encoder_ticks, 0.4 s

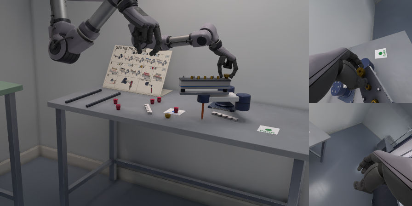R joints 13 16 128 15 -102 11, 480 -321 408, 1 0 -100, 100 -1 1, 32, tips 15 23 124, 23 71 125, 5 71 125, -11 40 66, -27 37 59. L joints 18 -1 83 -20 -70 35, 576 315 232, 0 -2 -100, -84 -54 1, 32, tips 15 -23 124, 23 -70 125, 5 -70 125, -11 -40 65, -27 -38 59. Torso joints 634. Base. Camera 1003 -1310 564, -42 86 -28, 89 45 3
2200,2234,3499,2221,884,2168,32,15,23,124,23,71,125,5,71,125,-11,40,66,-27,37,59,2253,2036,2993,1816,1250,2442,32,15,-23,124,23,-70,125,5,-70,125,-11,-40,65,-27,-38,59,634,0,0,2048

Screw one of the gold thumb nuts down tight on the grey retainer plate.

2200,2234,3499,2222,884,2169,32,15,23,124,23,70,125,5,71,125,-12,40,65,-27,38,59,2379,1976,2759,1571,1065,2990,32,15,-24,124,22,-70,125,5,-71,125,-11,-40,66,-27,-38,59,634,0,0,2048
